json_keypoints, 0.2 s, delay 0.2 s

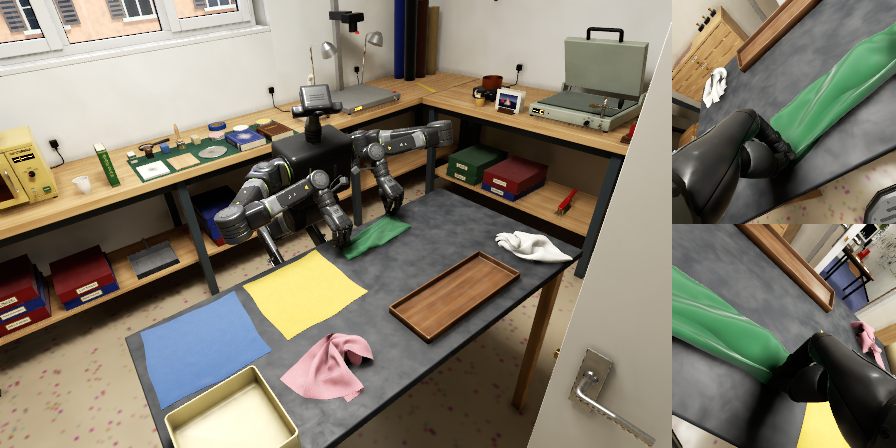R 405 -133 35, 0 0 -100, 100 5 0, 0, tips 14 45 124, 22 48 125, 4 53 126, -13 47 122, -28 49 110. L 366 104 38, -5 0 -100, -100 -1 5, 0, tips 13 -48 123, 21 -47 124, 6 -52 127, -13 -47 122, -28 -49 109. Base. Camera 1325 -757 823, -71 46 -54, 58 81 -8
{"right": {"points": [405.2, -132.4, 154.5, 394.7, -133.3, 34.5, 414.7, -132.3, 34.5], "thumb": [13.6, 45.3, 123.8], "index": [22.1, 48.2, 125.0], "middle": [4.2, 53.0, 126.4], "ring": [-12.7, 46.5, 121.6], "little": [-27.7, 49.3, 109.5]}, "left": {"points": [372.7, 103.9, 157.8, 356.2, 104.2, 38.5, 376.2, 104.4, 37.4], "thumb": [12.9, -47.8, 122.7], "index": [21.3, -46.8, 124.5], "middle": [5.9, -52.1, 126.7], "ring": [-12.9, -46.9, 121.8], "little": [-27.9, -49.3, 109.1]}, "base": [0.0, 0.0, 0.000]}

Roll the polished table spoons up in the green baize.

{"right": {"points": [404.0, -132.7, 144.4, 394.2, -133.9, 24.4, 414.1, -132.8, 24.4], "thumb": [20.0, 78.1, 105.0], "index": [18.3, 29.2, 115.3], "middle": [5.2, 39.6, 120.3], "little": [-28.0, 50.1, 109.4]}, "left": {"points": [371.0, 104.2, 146.0, 354.4, 104.4, 26.7, 374.4, 104.7, 25.6], "thumb": [19.7, -77.4, 105.7], "index": [18.7, -28.8, 115.9], "middle": [5.2, -39.9, 120.0], "ring": [-12.9, -47.5, 121.8], "little": [-27.9, -49.2, 109.1]}, "base": [-0.1, 0.1, 0.000]}
